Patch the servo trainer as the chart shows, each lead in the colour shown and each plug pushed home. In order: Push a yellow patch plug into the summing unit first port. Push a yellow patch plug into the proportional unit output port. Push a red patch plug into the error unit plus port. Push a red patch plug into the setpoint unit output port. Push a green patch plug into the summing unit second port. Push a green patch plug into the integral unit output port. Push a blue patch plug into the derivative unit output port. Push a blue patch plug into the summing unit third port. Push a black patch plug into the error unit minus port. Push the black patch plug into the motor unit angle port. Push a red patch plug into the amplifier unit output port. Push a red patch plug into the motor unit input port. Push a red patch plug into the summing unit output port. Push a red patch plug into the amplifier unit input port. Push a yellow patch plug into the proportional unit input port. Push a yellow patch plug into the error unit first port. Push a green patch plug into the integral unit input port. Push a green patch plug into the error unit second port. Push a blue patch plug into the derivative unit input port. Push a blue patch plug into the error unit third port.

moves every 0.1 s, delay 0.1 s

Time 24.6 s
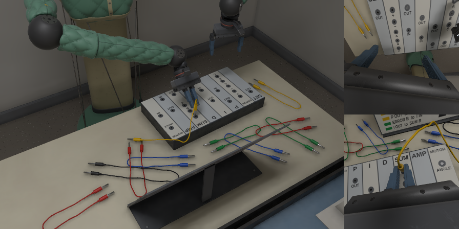C544 R526754528537572441416500446012e393664527 L558722578500600500402500479110e605647694

hold
R499498499497500497500
R500498499494500495500
R500498500494500495500
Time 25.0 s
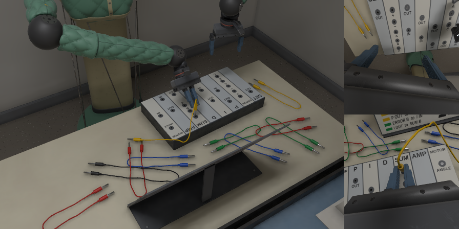C544 R526753528538570440416500446012e393665527 L558722578500600500402500479110e605647694

R500497500495500496500
R499497500497500497500
hold
hold
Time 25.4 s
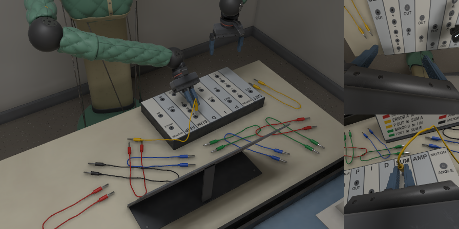C544 R526753528542563435416501446012e393666527 L558722578500600500402500479110e605647694

hold
R499499500504500503500
R499500499507500505500
R499501499505500504500
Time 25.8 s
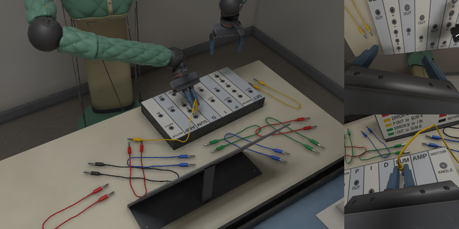C544 R526753527541567438416501446012e393666527 L558722578500600500402500479110e605647694

R499502501
R499502502501500500500
R499503501
R498505500
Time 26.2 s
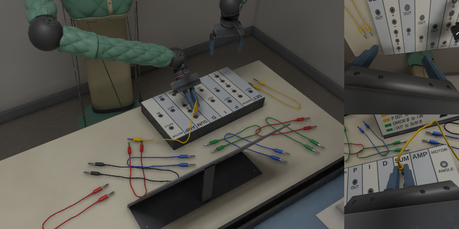C544 R526755527539570440416501446012e393666527 L558722578500600500402500479110e605647694

R498506501
hold
R499501500
hold
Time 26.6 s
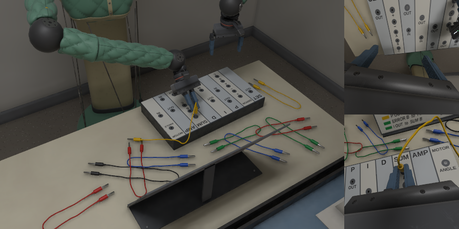C544 R526757527539570440416502446013e393667528 L558722578500600500402500479110e605647694

hold
R499503500
R499509500
R499511501
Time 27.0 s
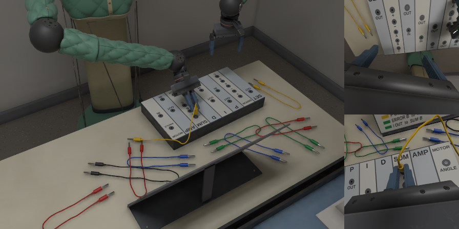C544 R526758527539570441416501446013e393668528 L558722578500600500402500479110e605647694

R499510500
R499509500
R499511500
R499511500
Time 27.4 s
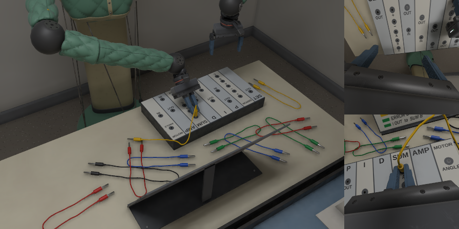C544 R526762527540569440416501446013e394670528 L558722578500600500402500479110e605647694

R498508500
R498506500
R498505500
R498502500
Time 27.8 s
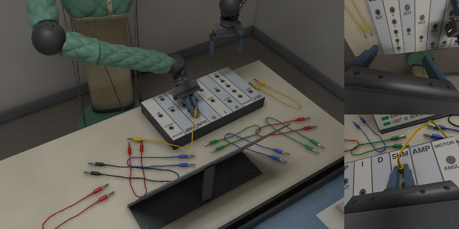C544 R527763527540569440416501446013e394671529 L558722578500600500402500479110e605647693

R498498501
hold
R498497501
hold
